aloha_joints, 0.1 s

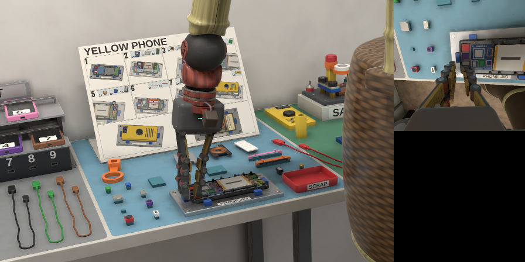R joints -30 23 65 77 41 11 1, 440 272 850, 4 16 -99, -20 -97 -16, 16. Torso joints 414. Base. Camera -623 825 1386, 83 -45 -33, -50 -87 -7
[-0.516, 0.409, 1.138, 1.341, 0.723, 0.184, 0.012, 0.12, 0.414, 0.000, 0.000, 0.000]

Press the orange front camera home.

[-0.517, 0.414, 1.154, 1.321, 0.737, 0.185, 0.000, 0.12, 0.414, 0.000, 0.000, 0.000]
